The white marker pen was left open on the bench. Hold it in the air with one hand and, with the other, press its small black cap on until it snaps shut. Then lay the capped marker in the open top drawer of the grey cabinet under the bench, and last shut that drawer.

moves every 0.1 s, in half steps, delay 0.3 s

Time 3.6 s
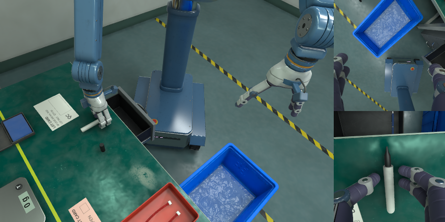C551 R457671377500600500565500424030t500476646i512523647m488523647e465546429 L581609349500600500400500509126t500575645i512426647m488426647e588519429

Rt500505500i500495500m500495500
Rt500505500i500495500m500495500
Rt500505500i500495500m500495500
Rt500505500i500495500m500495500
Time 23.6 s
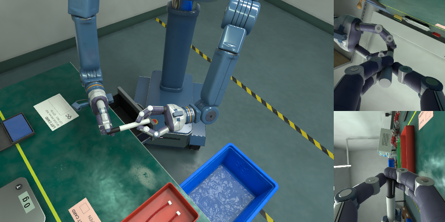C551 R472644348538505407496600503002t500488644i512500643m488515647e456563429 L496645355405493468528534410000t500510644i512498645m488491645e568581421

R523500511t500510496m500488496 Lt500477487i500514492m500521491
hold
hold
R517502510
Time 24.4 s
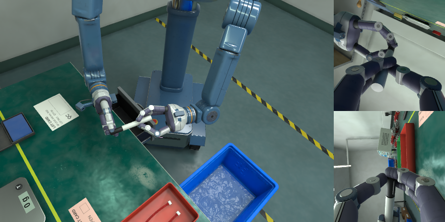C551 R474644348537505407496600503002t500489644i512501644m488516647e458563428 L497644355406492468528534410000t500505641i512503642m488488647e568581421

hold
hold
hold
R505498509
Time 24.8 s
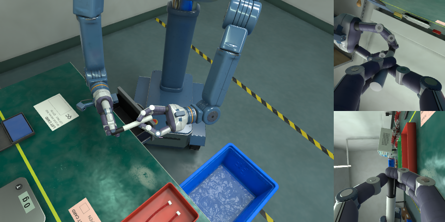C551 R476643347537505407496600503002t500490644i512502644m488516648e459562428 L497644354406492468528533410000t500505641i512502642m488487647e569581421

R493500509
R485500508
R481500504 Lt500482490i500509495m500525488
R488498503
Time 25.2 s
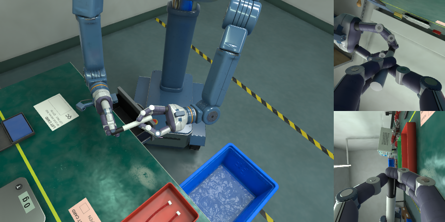C551 R474644348538505408496600504002t500490644i512502644m488516648e457562429 L496644355406492468528534410000t500505641i512502642m488487647e568581421

R494496503
Rt500509496m500485495
hold
hold
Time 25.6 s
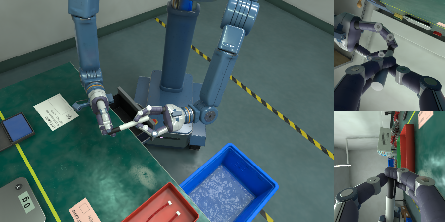C551 R472644348538505408496600504002t500490644i512501643m488516648e455563429 L495644355406492468528534410000t500505642i512502642m488487647e568582421

R498498502
R498500504
R498500504
hold
hold
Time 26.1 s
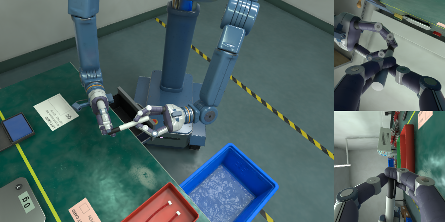C551 R472645348538505408496600504001t500490644i512501643m488516648e455563429 L495644355406493468528534410000t500505642i512502642m488487647e567582421

hold
Rt500504498i500499500m500492497
Rt500499500i500499500m500499500
Rt500498500i500502500m500502500
Rt500496500i500505500m500504500
Rt500489500i500517501m500509499
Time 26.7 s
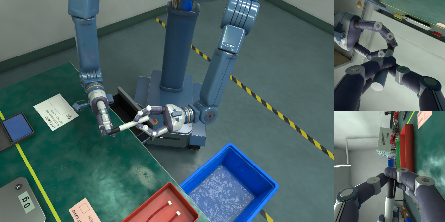C551 R472645348538505408496600504002t500489644i512501644m488517648e455563429 L495645355406493468528534410000t500505642i512502642m488487647e567582421

Rt500487501i500520502m500511498
Ri500518503m500510498
Rt500494501i500512502m500504499
Rm500498500
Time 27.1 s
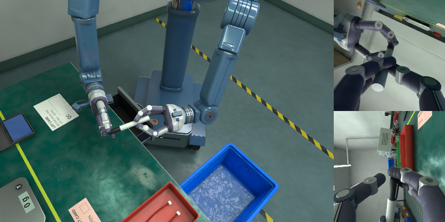C551 R472645348538505408496600504022t500480644i512513644m488525647e455563429 L495645355405493468528534410000t500505641i512502642m488487647e568581421

Rm500495500
hold
hold
R508508515503502492500
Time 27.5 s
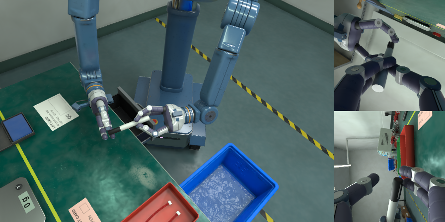C551 R472645348538505408496600504034t500475645i512524646m488527646e455563429 L495645355405493468528534410000t500505641i512502642m488487647e568581421

R519516526506502485500
R535510530508502483500
R545498526508502483500
R548492522506502487500
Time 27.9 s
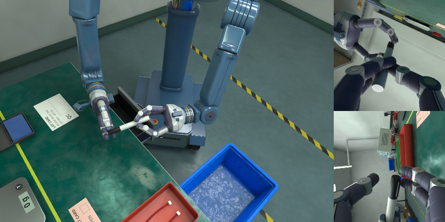C551 R473646350538505407502600506033t500475645i512524646m488525646e457564429 L495645355405493468528534410000t500505641i512502642m488487647e568581421

R542490517503502488500
R525494511
R509498507
hold
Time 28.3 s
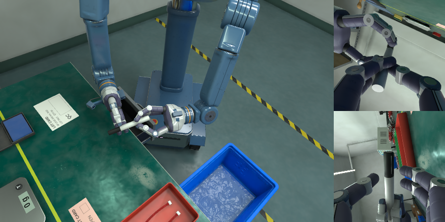C551 R483646354536505407512599510033t500475645i512524646m488525646e463562427 L495645355405493468528534410000t500505641i512502642m488487647e568581421

hold
Rt500504500i500496500m500496500
hold
Rt500504500m500496500 Lt500487493i500506497m500521491
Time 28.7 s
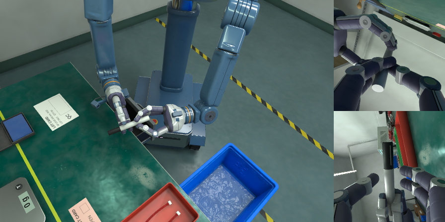C551 R484646355536505407513599510033t500475645i512524646m488525646e464562427 L495645355405493468528534410000t500505641i512502642m488488647e568581421

Rt500504500i500496500m500496500 Lt500489495i500504498m500519492
Rt500504500i500496500m500496500
Rt500504500i500496500m500496500
Rt500504500i500496500m500496500
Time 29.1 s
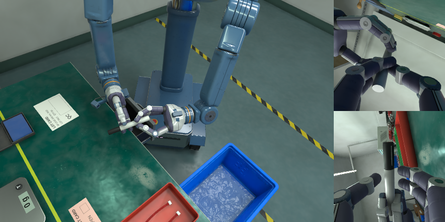C551 R484646355536505407513599510025t500479645i512520646m488521646e464562427 L495645355405493468528534410000t500505642i512502642m488489648e568581421

Rt500504500i500496500m500496500
Rt500504500i500496500m500496500
Rt500504500i500496500m500496500
Rt500499500i500501500m500495500
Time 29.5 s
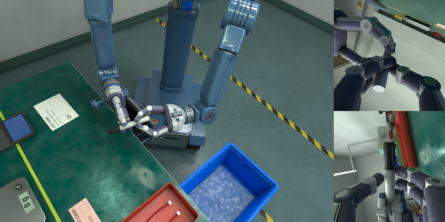C551 R484646355536505407513599510015t500484645i512516646m488516646e464562427 L495645355405493468528534410000t500506642i512502642m488488648e568581421

Rt500510496i500492497m500493497
Rt500521489i500484493m500485493
Rt500529483i500477489m500478489
hold
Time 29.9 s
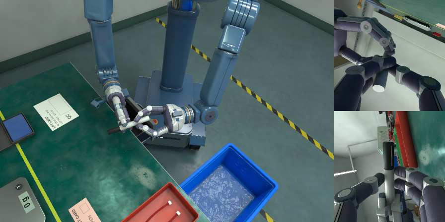C551 R484646355536505407513599510013t500485645i512515646m488514647e464562427 L495645355405493468528534410000t500506642i512502642m488488648e568581421

Rt500527485
Lt500488494i500505498m500519491
hold
hold
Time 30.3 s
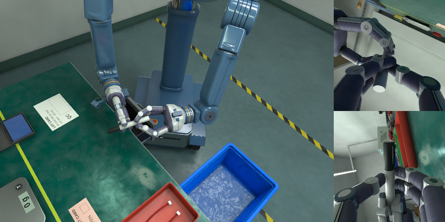C551 R484646355536505407513599510009t500488644i512514646m488513646e464562427 L495645355405493468528534410000t500505642i512502642m488489648e568581421

L503492508487504494500t500492497i500502500m500515494
L503490508471506490500t500495498i500499501m500513495
L505490509463508490500t500497499i500497501m500511496
L507488511465508490500t500499500i500496502m500510496
Rt500525486i500477489m500477488 L507488511465508488500m500510496
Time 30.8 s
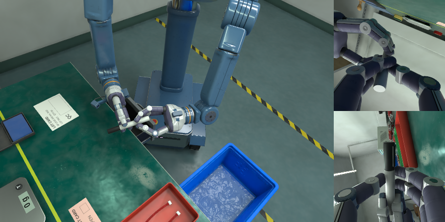C551 R484646355536505407513599510009t500488644i512514646m488513646e464562427 L495644355405494471527524407000t500506643i512502643m488489648e568582421

L507488513465508488500t500499500
R498500502502500500500t500523487i500475488 L508488515465508488500i500496502m500510496
L509488513467508490500t500499500
R496498502 L509488513479506493500m500509496
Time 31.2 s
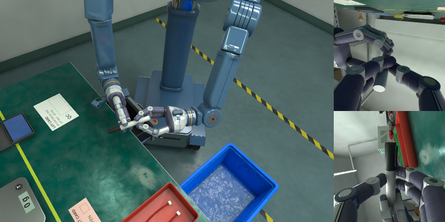C551 R484645355537504407513599510008t500490643i512515647m488514647e465562427 L496644355403495477523497403000t500507643i512502643m488489648e570583421

Rt500521489i500474487m500475487 Lt500499500
L507490513t500500501i500495503m500508497
R494500501
hold
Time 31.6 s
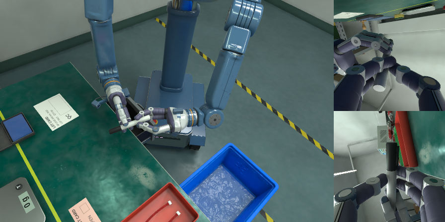C551 R484645355537505407514598511008t500490642i512516647m488515647e465562427 L496644355402498481519481404000t500507644i512502643m488489649e570582420

L514490516t500499500i500496503m500509497
Rt500520490i500473486 L524488519m500510496
L530486522498502502500
L532484520i500496502
L532486520t500498499
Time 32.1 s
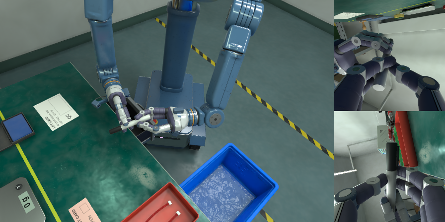C551 R484645355537505407514598511008t500490643i512516647m488514647e465562427 L498643356402498481519481404000t500507645i512502644m488487650e571580420

L534486518i500498501m500509496
L538484521t500499500i500499500m500503499
L544482523t500501500m500499500
L545484526t500505500i500493500m500492500
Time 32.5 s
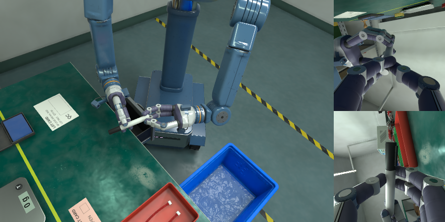C551 R484646355537505407514598511008t500489643i512515647m488513646e464562427 L504642359402497481519480404000t500508645i512502644m488487650e574576418

L546486524500500500500t500518501i500484501m500484499
L544486521t500521501i500477502m500482498
L538488519i500476503m500488498
L527490513
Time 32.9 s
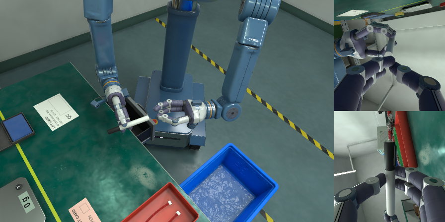C551 R484646354537505407513598511009t500488644i512514646m488514646e464562427 L513639362402497481519480404006t500513645i512496644m488483649e578569417

L515494510m500499499
Li500496500
hold
hold
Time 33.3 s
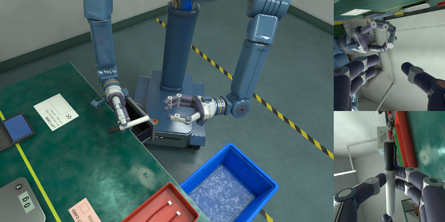C551 R484646354537505407513598511009t500488644i512514646m488514646e464562427 L519638364402497481519480404039t500529646i512474647m488472647e582566416

hold
R497502512511488505500t500520491i500477489m500478489
R489508521523474513500t500517492i500479489m500480490
R482512536533458526500t500516493i500480490m500481491
R476516550537446541500t500516493i500481491m500482491
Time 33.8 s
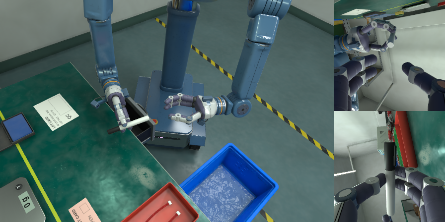C551 R484646355539508408512598514009t500488644i512514646m488514646e463561427 L519638364402497481519480404040t500529646i512472647m488472647e582566416

R471516557533436560500t500516493i500483492m500483492
R469514559524432571500t500516493m500484492
R469512557513432576500i500484493m500485493 L502496504
R469510555505428579500t500515494
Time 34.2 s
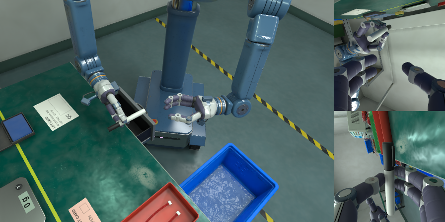C551 R480651365561543433475590535009t500487645i512513646m488513646e448548434 L519638365402497481519480404040t500529646i512472647m488472647e582566416

R472510553499426574500
R474508551496422570500
R476508550492418566500i500485493
R480508550493416562500
